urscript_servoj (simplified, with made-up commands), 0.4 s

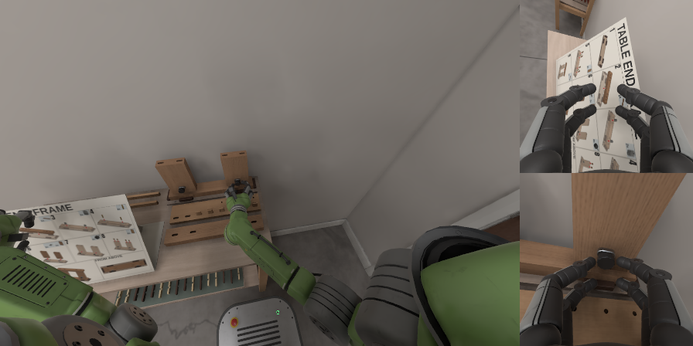R joints -39 -40 86 39 99 52 -42, 579 -2 926, 94 -7 -33, 1 -97 25, 29, tips 19 -22 147, 18 23 146, -18 22 147, -18 -22 147. L joints 50 -29 85 89 136 125 -93, 376 551 1131, 45 54 -71, 88 -13 46, 29, tips 18 23 147, 18 -23 147, -18 -23 147, -18 22 146. Torso joints 706. Base. Camera 109 -12 1550, 65 -12 -75, -17 -98 0
right: servoj([-0.6844, -0.7033, 1.5014, 0.6860, 1.7240, 0.9142, -0.7299])
right: rq_move(197)
right: set_thumb([0.019, -0.022, 0.147])
right: set_index([0.018, 0.023, 0.146])
right: set_middle([-0.018, 0.022, 0.147])
right: set_ring([-0.018, -0.022, 0.147])
left: servoj([0.8752, -0.5049, 1.4803, 1.5566, 2.3811, 2.1749, -1.6188])
left: rq_move(195)
left: set_thumb([0.018, 0.023, 0.147])
left: set_index([0.018, -0.023, 0.147])
left: set_middle([-0.018, -0.023, 0.147])
left: set_ring([-0.018, 0.022, 0.146])
set_torso([0.706])
set_base([0.000, 0.000, 0.0000])

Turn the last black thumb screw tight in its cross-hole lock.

right: servoj([-0.7625, -0.5427, 1.4620, 0.4218, 1.2629, 1.1805, -1.3510])
right: set_middle([-0.018, 0.023, 0.147])
left: set_middle([-0.018, -0.022, 0.147])
set_base([0.000, 0.000, -0.0001])
